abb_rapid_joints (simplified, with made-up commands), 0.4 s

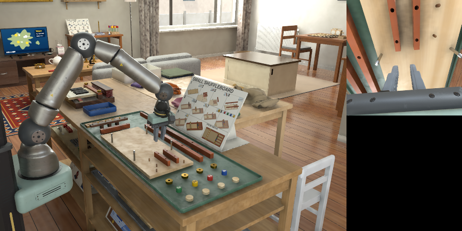R joints 16 30 -25 102 27 58 53, 472 -250 97, 6 19 -98, -95 30 0, 24. Torso joints 406. Base. Camera -559 -1156 693, 73 59 -34, 63 -78 0
MoveAbsJ [15.8,29.6,-24.8,102.0,26.9,58.0,53.3], v10, fine, tool0;
g_MoveTo 23.8;
Set_torso [406.5];
Set_base [0.0,0.0,0.0];

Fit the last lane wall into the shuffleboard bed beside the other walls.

MoveAbsJ [9.0,32.0,-21.6,97.3,29.7,59.0,62.5], v300, fine, tool0;
g_MoveTo 28.8;
